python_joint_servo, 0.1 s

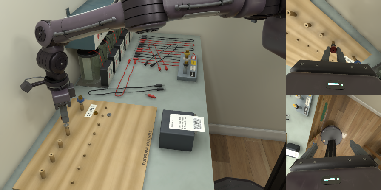R joints 157 23 -123 137 -43 40 -157, 300 -67 323, 0 0 -100, 0 -100 0, 110. L joints 81 92 -108 54 -67 16 147, 256 738 91, 0 0 -100, 100 4 0, 22. Torso joints 831. Base. Camera -436 731 635, 76 -30 -58, -36 -93 1
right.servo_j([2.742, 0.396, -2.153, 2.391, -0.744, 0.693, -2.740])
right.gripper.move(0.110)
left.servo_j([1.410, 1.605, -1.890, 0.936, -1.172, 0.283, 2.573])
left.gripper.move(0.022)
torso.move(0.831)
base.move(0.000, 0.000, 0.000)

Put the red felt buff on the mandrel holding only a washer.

left.servo_j([1.406, 1.602, -1.894, 0.938, -1.164, 0.287, 2.578])
left.gripper.move(0.000)
